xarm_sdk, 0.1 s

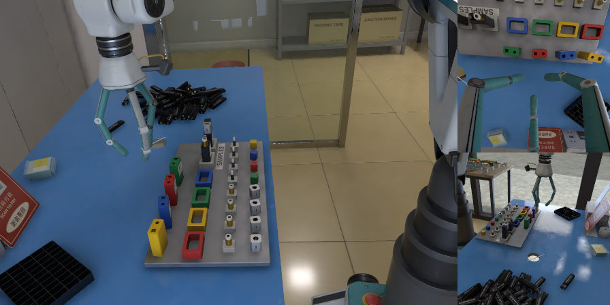R 610 -10 143, 0 0 -100, 29 96 0, 45, tips 0 -28 200, 25 15 200, -26 15 200. Base. Camera 276 584 538, 20 -82 -54, -98 -20 -6
arm.set_servo_cartesian([610.1, -9.8, 143.0, -179.8, 0.0, 163.3])
arm.set_gripper_position(219)
arm.move_thumb(0.0, -27.8, 199.8)
arm.move_index(25.5, 14.9, 199.9)
arm.move_middle(-25.5, 14.9, 199.9)
base.move(0.0, 0.0, 0.0)

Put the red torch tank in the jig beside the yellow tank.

arm.set_servo_cartesian([610.4, -9.7, 142.8, -179.8, 0.0, 163.2])
arm.set_gripper_position(175)
arm.move_thumb(0.0, -22.8, 198.8)
arm.move_index(20.5, 11.9, 198.9)
arm.move_middle(-20.5, 11.9, 198.9)
base.move(-2.7, 0.0, 0.0)
